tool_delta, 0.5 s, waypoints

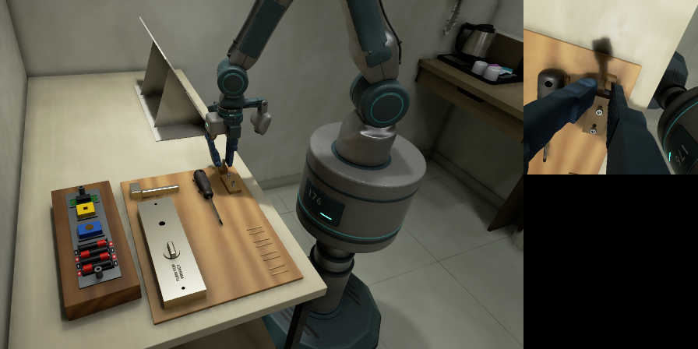R -32 605 872, 0 100 0, 91 0 41, 19. Base. Camera 658, 7 59 80, 99 -11 0

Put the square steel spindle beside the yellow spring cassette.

R500498514499499500500 B500500500
